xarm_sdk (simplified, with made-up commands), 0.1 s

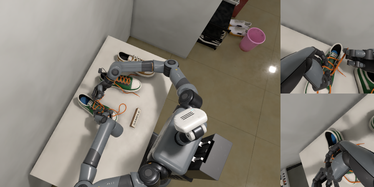R 559 -14 174, -25 96 -13, 53 2 -84, 0, tips 17 40 107, 24 50 108, 6 45 63, -14 43 56. L 495 7 129, 29 -71 -64, -75 -58 31, 4, tips 17 -32 108, 25 -60 109, 6 -44 75, -13 -40 66. Base. Camera 238 274 1452, 8 -35 -93, -86 -50 11
right.set_servo_cartesian([558.6, -14.0, 174.4, -99.0, -31.2, 19.4])
right.set_gripper_position(0)
right.move_thumb(17.3, 40.2, 107.3)
right.move_index(24.2, 49.8, 108.4)
right.move_middle(5.6, 45.1, 63.5)
right.move_ring(-13.6, 43.1, 56.2)
left.set_servo_cartesian([495.2, 6.9, 129.5, 154.1, -44.6, -33.5])
left.set_gripper_position(32)
left.move_thumb(17.5, -32.0, 107.9)
left.move_index(25.1, -60.3, 109.4)
left.move_middle(5.6, -44.0, 74.6)
left.move_ring(-13.1, -40.3, 66.3)
base.move(0.0, 0.0, 0.0)

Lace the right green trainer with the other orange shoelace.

right.move_thumb(18.0, 44.4, 105.4)
right.move_index(24.2, 45.4, 105.5)
right.move_middle(5.6, 45.2, 63.5)
right.move_ring(-13.4, 42.5, 56.4)
left.set_servo_cartesian([502.7, 5.4, 134.0, 139.3, -45.9, -13.5])
left.set_gripper_position(29)
left.move_thumb(17.6, -31.9, 107.9)
left.move_index(25.3, -60.6, 109.5)
left.move_middle(5.6, -44.0, 74.8)
left.move_ring(-13.3, -40.3, 65.6)
